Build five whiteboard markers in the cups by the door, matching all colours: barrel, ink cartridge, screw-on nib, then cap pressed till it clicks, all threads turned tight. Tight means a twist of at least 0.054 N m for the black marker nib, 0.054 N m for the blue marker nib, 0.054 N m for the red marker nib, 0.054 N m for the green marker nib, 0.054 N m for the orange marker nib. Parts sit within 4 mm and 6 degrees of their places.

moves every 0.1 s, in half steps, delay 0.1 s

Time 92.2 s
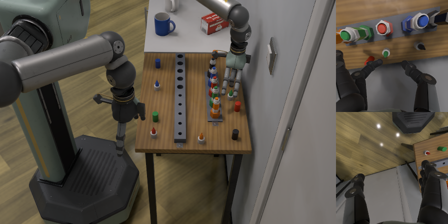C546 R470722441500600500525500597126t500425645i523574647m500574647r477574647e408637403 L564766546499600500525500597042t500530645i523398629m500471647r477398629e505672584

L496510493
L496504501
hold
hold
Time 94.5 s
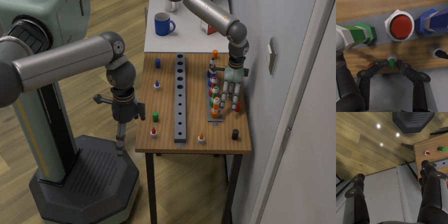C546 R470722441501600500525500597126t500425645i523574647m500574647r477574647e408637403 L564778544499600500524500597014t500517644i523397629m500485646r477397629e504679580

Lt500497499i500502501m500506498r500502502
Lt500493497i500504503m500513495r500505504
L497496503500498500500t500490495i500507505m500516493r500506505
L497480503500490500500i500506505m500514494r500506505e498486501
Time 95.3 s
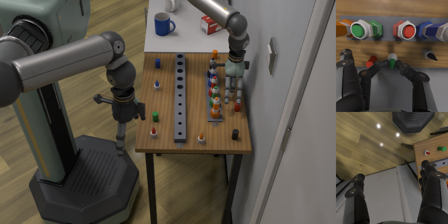C546 R470722442500600500525500597126t500425645i523574647m500574647r477574647e408637403 L563766544500600500494500600011t500515644i523410639m500487646r477408638e505671585

L467414483500422500500e497432516
L451426474500418500500r500503502e494434515
L438444465500420500500e493446511
L440470469501432502500e493464504
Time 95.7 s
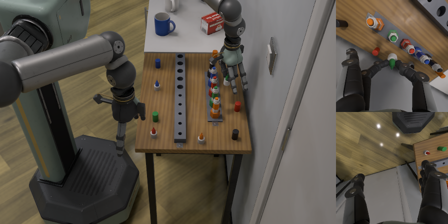C546 R470722441500600500525500597126t500425645i523574647m500574647r477574647e408636403 L553750538500600500440500580010t500515644i523415643m500487646r477412641e504657590

L452488476500450500500e496484501
L467496483500468500500e499498498
L480498492499482503500e501504496
hold
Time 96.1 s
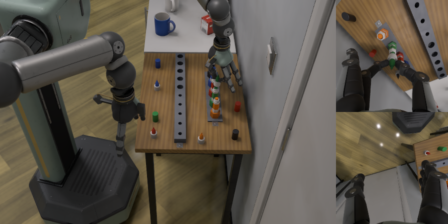C546 R470722441500600500525500597126t500425645i523574647m500574647r477574647e408637403 L546749533500600500421500561010t500515644i523415643m500487646r477413641e503655590

hold
hold
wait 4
L498502501499500498500
L498506501499500496500
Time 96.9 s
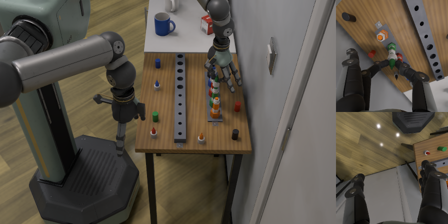C546 R470722441500600500525500597126t500425645i523574647m500574647r477574647e408637403 L546749533499600500420500560010t500515644i523415643m500487646r477413641e503655590

L498508501
L499510503
L499510503
L499510503
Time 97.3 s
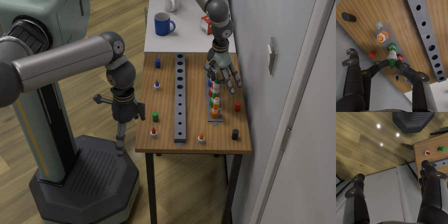C546 R470722441501600500525500597126t500425645i523574647m500574647r477574647e408637403 L546751533501600499420501560010t500515644i523415643m500487646r477413641e504656591

L499510503
L499510503
L498508501
L496504501
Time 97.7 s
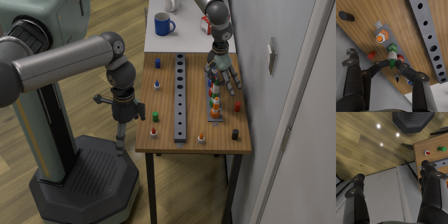C546 R470722441500600500525500597126t500425645i523574647m500574647r477574647e408637403 L546754533501600499420501560011t500515644i523415643m500487646r477413641e504658591

L499498503
hold
hold
hold
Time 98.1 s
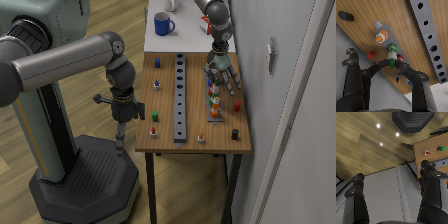C546 R470722441501600500525500597126t500425645i523574647m500574647r477574647e408637403 L546754533501600499420501560010t500515644i523415643m500487646r477413641e504658591

hold
hold
L497500503500546500500
L497500503498594501500
L497500503498612501500e495476485
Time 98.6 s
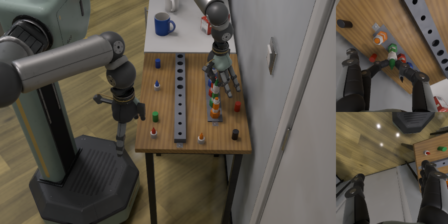C546 R470722441500600500525500597126t500425645i523574647m500574647r477574647e408637403 L546754533500600499445501584010t500515644i523415643m500487646r477413641e504656590

L499498503500614500500
L499500503500612500500
L498500501500612500500
L499498503500614500500
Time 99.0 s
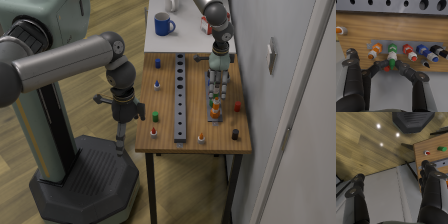C546 R470722441501600500525500597126t500425645i523574647m500574647r477574647e408637403 L546754533499600499527501596011t500515644i523415643m500487646r477413641e502650587

L499500503500612500500e498496486
L499500503498612501500e502508493
L499500503498612501500e503510495
L499500503500614500500e501508491
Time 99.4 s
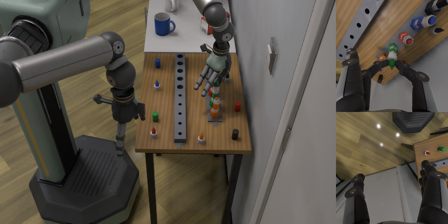C546 R470722441500600500525500597126t500425645i523574647m500574647r477574647e408637403 L546754533498600499590502543011t500515644i523415643m500487646r477413641e502650586

L499498503500614500500m500516493e502510493
L498498501500614500500e503512495
L498500501500612500500e503512495
L498500501500614500500e502510493
